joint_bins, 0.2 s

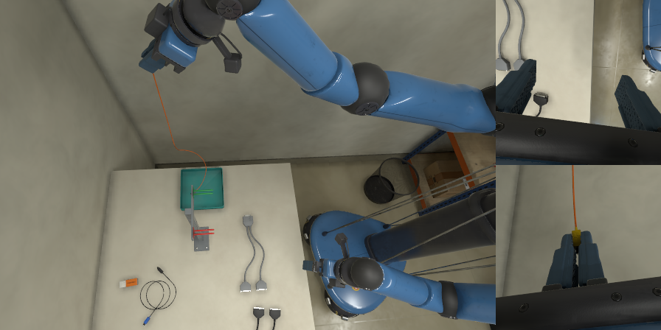R joints 12 97 38 -10 -94 2, 805 -411 718, 58 -31 -75, 36 93 -10, 9. L joints -27 8 112 5 -107 97, 458 0 167, 17 -18 -97, -90 36 -23, 94. Torso joints 745. Camera 760 -9 1117, -16 -38 -91, -96 26 6

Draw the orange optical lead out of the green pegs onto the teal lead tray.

128 129 127 128 128 128 0 127 127 130 127 129 128 255 113
